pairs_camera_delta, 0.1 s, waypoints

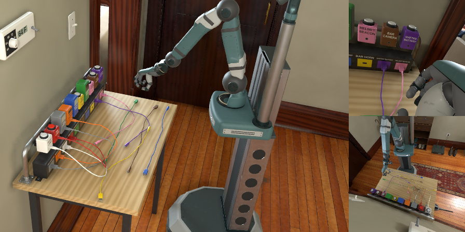R -172 -134 2109, -36 90 26, -73 -44 52, 12, tips 18 28 106, 18 66 107, 6 43 75. Base. Camera 1216, 11 -83 -55

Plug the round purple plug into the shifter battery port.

position x=-16 y=+52 z=-34 rotation rx=+0.7 ry=-5.9 rz=-4.4 grip=-1 thumb thumb_x=+0 thumb_y=+1 thumb_z=+0 index index_x=+0 index_y=+0 index_z=+0 middle middle_x=+0 middle_y=+0 middle_z=+0 | base forward=+0 left=+0 turn_left=+0.0
